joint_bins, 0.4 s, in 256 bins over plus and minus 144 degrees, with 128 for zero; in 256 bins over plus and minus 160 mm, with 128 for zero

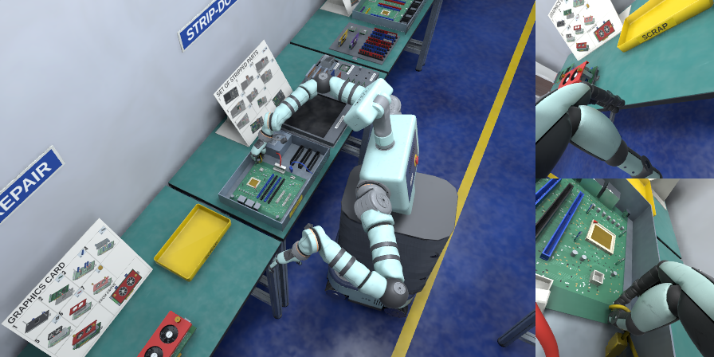R joints 100 43 -81 86 98 -54 28, 602 10 27, 0 -2 -100, 58 82 -2, 1, tips 12 30 104, 14 49 106, 5 38 53. L joints -44 68 73 138 100 -96 78, 319 489 113, 0 0 -100, -87 -50 0, 81, tips 13 10 103, 18 -89 104, 3 -90 105. Torso joints 142. Base. Camera 81 1095 1511, 24 -54 -80, -94 -33 -6

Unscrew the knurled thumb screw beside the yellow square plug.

123 122 138 113 152 112 88 0 128 128 128 128 128 128 128 128 128 128 128 128 128 128 128 128 255 128 128 128 128 128 128 128 128 128 128 128 128 128
